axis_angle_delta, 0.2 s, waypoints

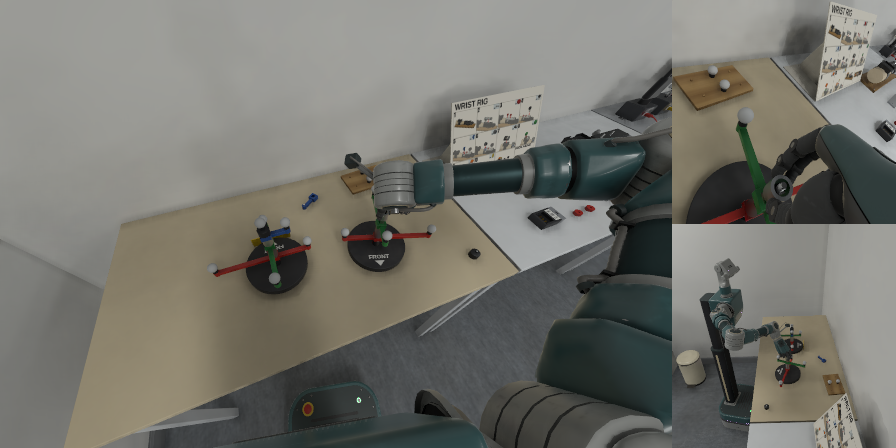R 502 -194 170, 12 14 -98, 66 -75 -3, 18, tips 15 31 124, 24 63 125, 7 64 126, -10 43 56, -22 41 51. Base. Head -8 52. Camera 128 -15 630, 61 -8 -79, -14 -99 0

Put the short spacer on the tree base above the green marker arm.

position: 0.0 0.0 -0.6; gripper: 0.3; thumb: 0.1 1.3 -0.4; index: -0.1 -0.8 -0.2; middle: 0.0 -0.6 -0.2; ring: 0.0 -0.1 0.0; little: 0.0 0.0 0.0
base: 0.0 0.0 0.0
head: 0.1 0.0
